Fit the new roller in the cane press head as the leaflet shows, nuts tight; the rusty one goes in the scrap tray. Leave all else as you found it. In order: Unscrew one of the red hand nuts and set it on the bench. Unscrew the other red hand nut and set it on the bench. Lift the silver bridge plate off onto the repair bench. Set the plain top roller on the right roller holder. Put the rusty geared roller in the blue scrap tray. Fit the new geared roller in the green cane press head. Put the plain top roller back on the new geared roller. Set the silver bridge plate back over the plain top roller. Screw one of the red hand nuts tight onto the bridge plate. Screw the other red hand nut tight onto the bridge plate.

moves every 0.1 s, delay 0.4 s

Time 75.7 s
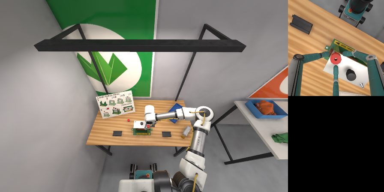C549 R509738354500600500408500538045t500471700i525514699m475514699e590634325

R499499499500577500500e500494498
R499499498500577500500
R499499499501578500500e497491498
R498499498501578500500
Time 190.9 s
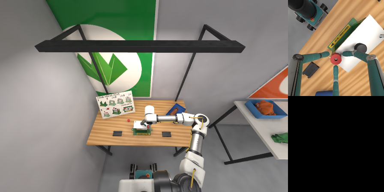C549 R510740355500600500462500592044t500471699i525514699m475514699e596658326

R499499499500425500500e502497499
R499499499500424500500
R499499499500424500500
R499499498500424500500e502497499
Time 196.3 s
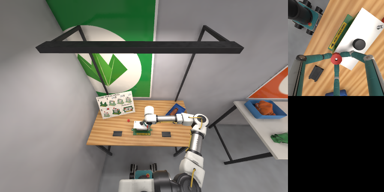C549 R509742355500600499506501600027t500481698i519509698m485511698e595660327

R498498500500520500500
R498498500500519500500i468491488m521479489
R498499501500520500500e502499499
R499499500500520500500i469494489m521475489
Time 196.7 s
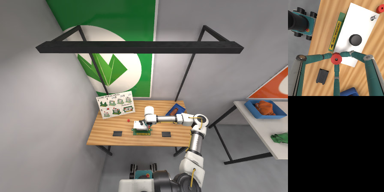C549 R509742355500600500527500596027t500481698i520509698m485512698e595661327

R499498500501520500500
R499498499501519500500t501519493i469498489m520472488
R500499499501519500500t501519493i468500489m519470487
R500499499500520500500t501519493i468501489m518469487
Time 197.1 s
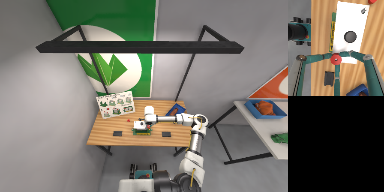C549 R509741355500600500547500588026t500481698i519505698m485514698e596661327

R500498499500520500500i468502489m517468487
R499498499500520500500i467503489m516467487
R499498499500520500500
R499498499500520500500t501520493i467504489m515466487e502499499
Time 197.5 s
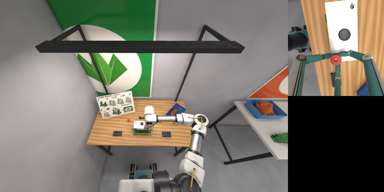C549 R509741355500600500564500577026t500481698i518504698m486515698e596661326

R499498498500520500500
Rt501520494i467505490
R499498498500509500500
hold
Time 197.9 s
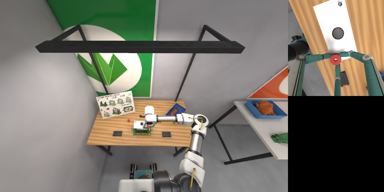C549 R510741355500600500579500562026t500480698i518505698m486515698e596661326

hold
hold
Rt501515495i477498492m516478491
Rt500505499i492501498m504492498
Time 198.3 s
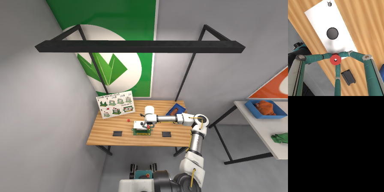C549 R510741355500600500586500550026t500480698i517505698m486515698e596660326

Rt500499500i500501500m499500500
Ri500501500m498499500
Rt500498500i500502500m497499500
Rt500498500i501502500m497499500
Rt500495500i504505500m494501500
Ri505507501m492499501
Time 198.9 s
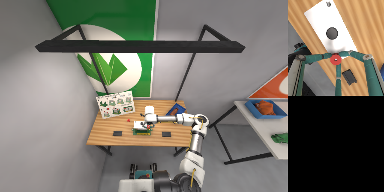C549 R509740355500600500587500549030t500478698i520505698m486518698e596660326

Rt500497501i503506501m493498501
Rt500498501
hold
hold
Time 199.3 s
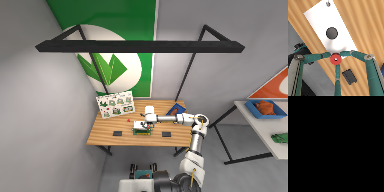C549 R509740355500600500587500548040t500473698i524511698m480517699e596660326

R499490499
R497480500500498499500t500497500i503502500m497501500
R488468505500486500500t500496500m496501500
R476464512500473500500i503502500
R461468521500461500500
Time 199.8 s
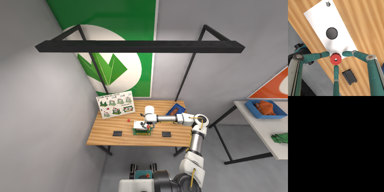C549 R509740355500600500587500548044t500471699i524514699m476515699e596660326

R450476528500455499500
R443487532500452499500e444493522
R440494534500451500500e440497520
R439502534500450500500e438503518
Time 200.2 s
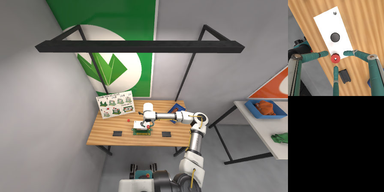C549 R503730358500600500574500568052t500467699i528516699m472516699e590655329

R440509534501450501500e436508514
R442516533501450501500e435512511
R444523532501450501500e435515507
R447530530501450501500e436520503
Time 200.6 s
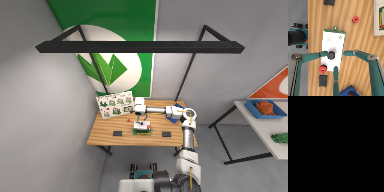C549 R485727369501600499528501596052t500467699i528516699m472516699e570654337

R450536528501450501500e437523499
R456545525501450501500e441527495
R462552521501450500500e444529491
R471556516502452500500
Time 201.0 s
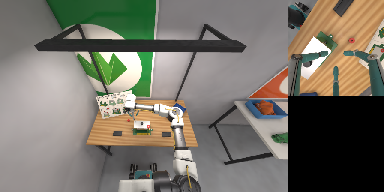C549 R467733380501600499472501596052t500467699i528516699m472516699e549657339

R480557511502455500500
R488550506502462501500
R494538503501471501500
R497522501501483500500
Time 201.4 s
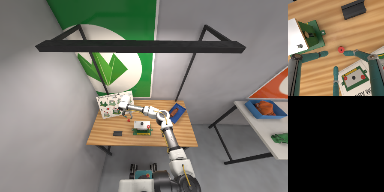C549 R455749388501600499425502566052t500467699i528516699m472516699e530667337

R499510499501492500500
hold
hold
R500499499
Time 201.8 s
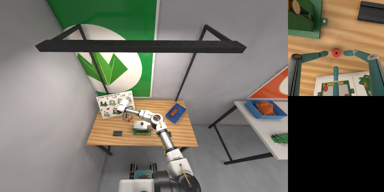C549 R452764390500600499406500535052t500467699i528516699m472516699e524675334

hold
R499503498
R499512498t500505499i494497499m506497499
R499520498t500502500i499499500m502499500
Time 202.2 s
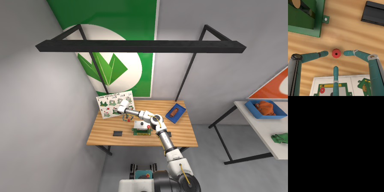C549 R452765390500600500406500533052t500467699i528516699m472516699e524675334

R499526498t500503500i497499500m503498500
R499525498t500509499i490494498m510494498
R500520498t500503500i497498500m503498500
R500512499t500497501i503502501m497502501
R499506499
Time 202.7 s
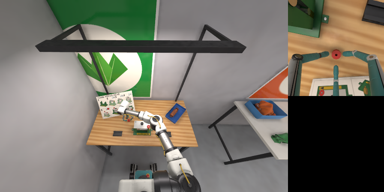C549 R451769390500600500406500533045t500470699i525514699m475514699e522678333

R499502499
hold
Rt500507500i495497500m505497500
Rt500512500i490494500m510494500
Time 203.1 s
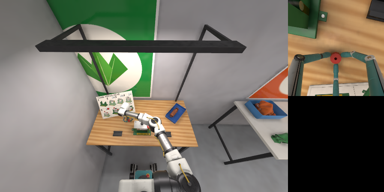C549 R452775390500600500406500533041t500472700i523513699m477513699e521682332

Rt500507500i490494500
Rt500505498i495497498m506497498
Rt500510496i488493495m513493495
Rt500517494i481489492m520489492
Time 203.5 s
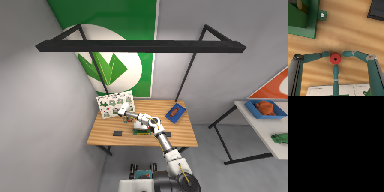C549 R451776390500600500406500533037t500475700i522513699m478512700e520682332

Ri480488492
Rm519488492
hold
hold
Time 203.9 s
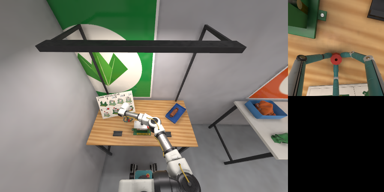C549 R451776390500600500406500533028t500480699i518511699m483510699e520682332

R500490498500498500500e500492502
R500480498500493500500
R501468498500480500500
R503463496500467500500
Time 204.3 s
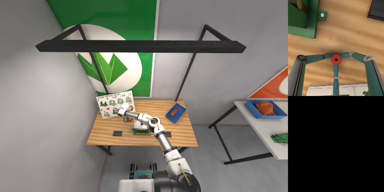C549 R451776390500600500406500533027t500481699i518511699m483510699e521682332

R505459494499457500500
R508459492499452500500e519476509
R509458491499451500500e523475507
R512460489500450500500e524475508
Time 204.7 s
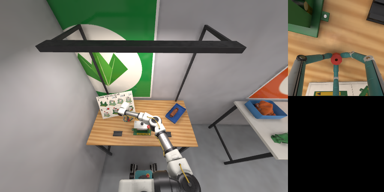C549 R452770390500600500402500521027t500481699i518511699m483510699e524677334

R514461487500451500500
R516463485500450500500
R518464483499451499500
R519466482499450499500
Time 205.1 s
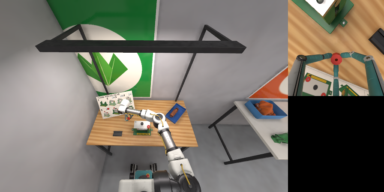C549 R454757388500600500405500469027t500481699i518511699m483510699e532669337

R520467481499451499500t500514496i481486493m519489493e529482502
R521469480500451500500e530481502
R523471479500451500500e533481500
R525474478499450500500
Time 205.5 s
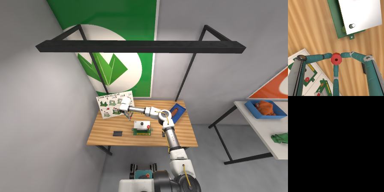C549 R460745383500600500436500423027t500481699i518511699m483510699e541662339

R527479476499450500500i480487492
R527487476499452499500
R521499480500460499500
R513509487500470499500
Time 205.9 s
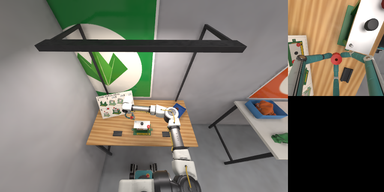C549 R467735377500600501487501401027t500480699i519510699m484510699e553656339

R505512492499482500500
R501508497
hold
hold
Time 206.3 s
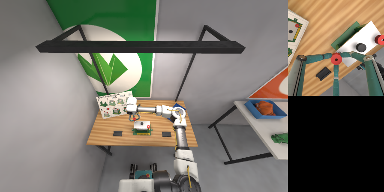C549 R475732370500600501538501407027t500480699i519510699m483510699e561656338

hold
R499500499
R499501499
R499503498
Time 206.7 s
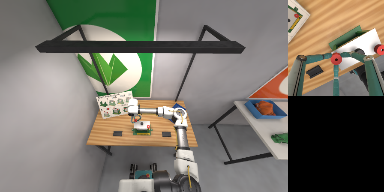C549 R476735369500600500548500412027t500480699i519510699m483510699e562658338

R499504498
R499504498
R499504499
R499504499i479488492
R499505499
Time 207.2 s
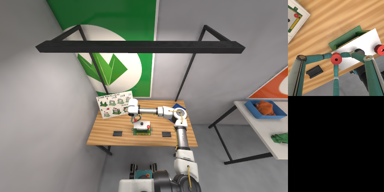C549 R476736369500600499548500412027t500480699i519510699m483510699e562658338

R498503499501500500500
hold
hold
hold
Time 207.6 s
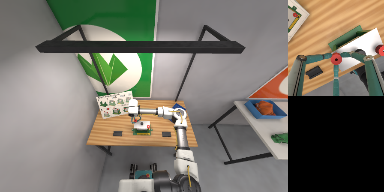C549 R476737369500600499548500412027t500481699i518511699m483510699e562659338

R499502499
R500504499e498499501
R500506499
R500505499500504499500
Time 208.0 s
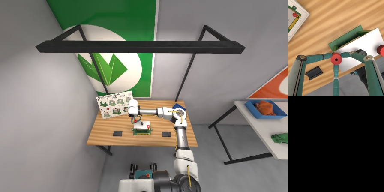C549 R476738369500600500548500412027t500481699i518511699m483510699e562660338

R499503499500524500500
R499502499500546500500
R499502499500564500500
R499502499500571500500e499502500
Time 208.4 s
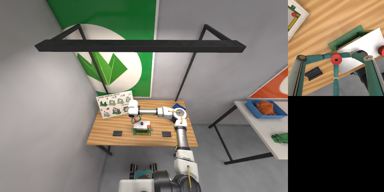C549 R476738369500600500546500411027t500480699i518511699m483510699e562658338

R499502499500574500500
R499502499500575500500
R499502498500575500500t501514496m518487493e500503500
R499502498500575500500
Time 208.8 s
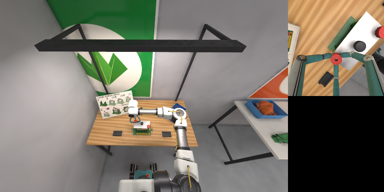C549 R476739369500600500480500402027t500480699i518510699m484510699e562660338

R499502498500575500500
R499502498500575500500e501503500
R499502498500575500500
R499502498500575500500
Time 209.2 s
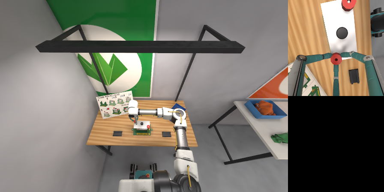C549 R476740370500600500420500441027t500480699i518510699m483510699e562660338

R499502498500575500500e500503500
R499502499500575500500
R499502499500575500500
R498502499500575500500e500503500
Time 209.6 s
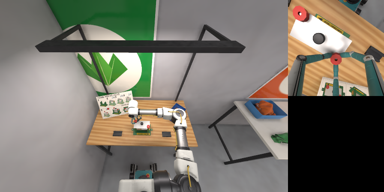C549 R476740370500600501405500530027t500480699i518510698m483509699e562661338

R498502499500575500500
R498501499500575500500
R498501499500575501500e501502500
R498502499501575501500
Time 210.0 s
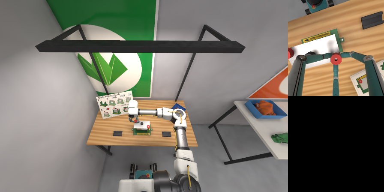C549 R476740370501600500449500586027t500480699i518510698m483509699e562661339

R499502499501575500500t501515496i481488493m519490493
R498502499500575500500
R498502499500575500500e500503500
R498502499500571500500t501511497i486491495m514492495
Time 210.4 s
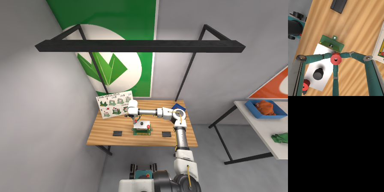C549 R476739370500600500530500595027t500480699i517510698m483509699e561661339

R499502499501552500500t500504499i495497498m505497498
R499502499500531500500t500499500i501500500m499500500
Rt500498500i501500500m499500500
R499501499500505500500t500498500i501500500m499500500
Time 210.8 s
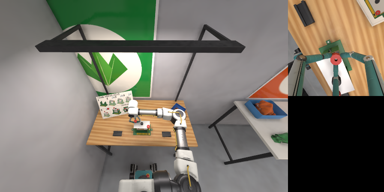C549 R475740369500600500591500542027t500480699i518510698m483509699e561662339

Rt500498500i502501500m499501500
Rt500495500i505503500m495503500
R499499499t500495500m494503500
Ri503502500m496503500
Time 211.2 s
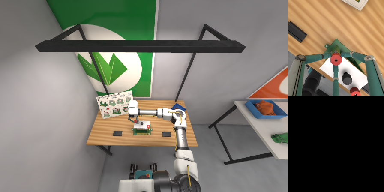C549 R476740369500600500599500516032t500477699i519511699m481511699e562663338

Ri501501501
R499499499500496500500
R499499499500475500500
R499499499500452500500t500499500
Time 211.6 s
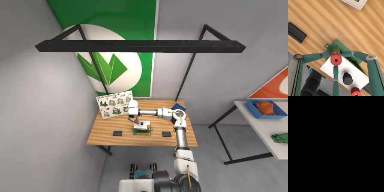C549 R476740369500600500599500516043t500472699i524514699m475514699e562663338

R499499499500433500500e500497500
R499498499500425500500
R499498499500423500500
R499499498500422500500
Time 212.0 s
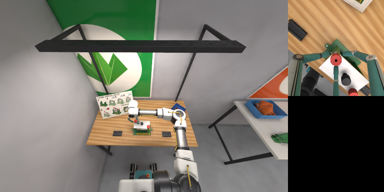C549 R476740369500600500593500537044t500472699i525514700m475515699e562663338

R499499498500422500500e501496500
R499499499500421500500
R499498499500422500500
R499498499500422499500
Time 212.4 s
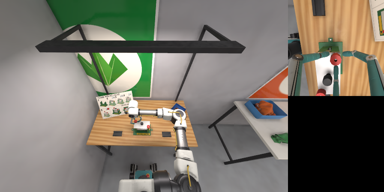C549 R476740369500600500534500594045t500471699i525514700m475515699e562663338

R499498499500422499500e499499500
R499499499500421500500
R499499499500421500500e501498500
R499499499500422500500
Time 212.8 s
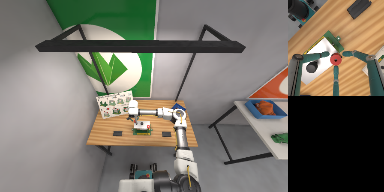C549 R476740369500600500449500586045t500471699i525514700m475515699e562661338

R499498499500422500500e500496500
R499498499500422499500
R499498499500422499500
R499499498500422500500
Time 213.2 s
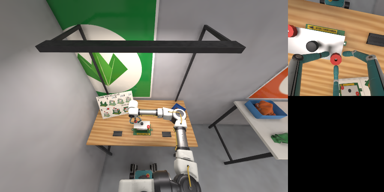C549 R476740369500600500401500514045t500471699i525514700m475515699e562661338

R499499498500422500500e501499500
R499499499500422500500
R499498499500421500500
R498498499500421500500e500498500
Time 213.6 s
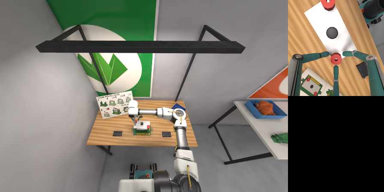C549 R476740369500600500426500433045t500471699i525514700m475515699e562661338

R499499499500421500500
R499499499500422500500
R499499499500422500500e500499500
R499498499500426500500t500502500i498498500m501499500
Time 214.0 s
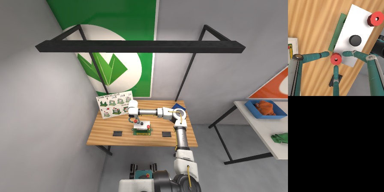C549 R476740369500600500505500400045t500471699i525514700m475515699e562660338

R499499499500445500500t500507500i493496500m506496500
R499499498500468500500t500511500i490494500m509494500
Rt500510500i495498500m509495500
Rt500499500i500500499m504498500
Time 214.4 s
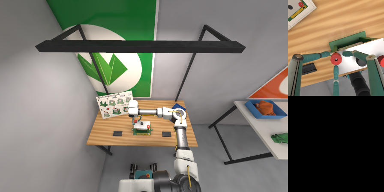C549 R476740369500600500580500440044t500471699i524514700m475515699e562659338

Rt500504498i491494497m506497498
Rt500510496i484490494m512493495
R499499499501500500500t500512497i483489495m513493495
Rt500511497
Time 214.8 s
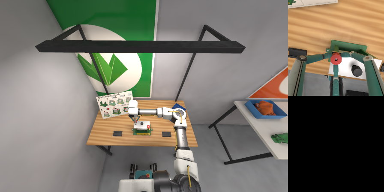C549 R476740369500600500594500465030t500479700i519512700m482510700e562660338

hold
hold
R499499499500524500500i485489494m513494495
R499499499500549500500e500500500
R499499500500569500500
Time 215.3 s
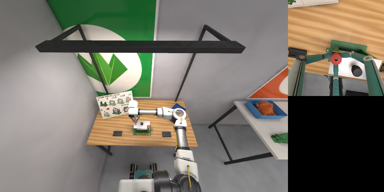C549 R476740369500600500594500465028t500480699i518511700m483510699e562660338

R499499500500576500500
R499499499500578500500e500501500
R499499499500578500500t500511497i483490494m513492496
R499499499500578500500t500513497i480489493m515490495
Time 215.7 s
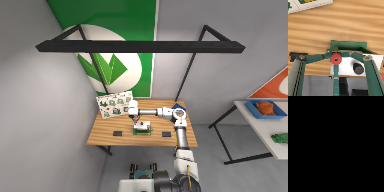C549 R476740369500600500579500438028t500480699i518510700m483510699e562660338

R499499499500578500500t500515496i478487492m517489494e501500500
R499499499500578500500t500513496i481488492m515491494
R499499499500578500500t500511497i483490494m513493496
R499499499500578500500t500513496i481488493m515491495e500501500
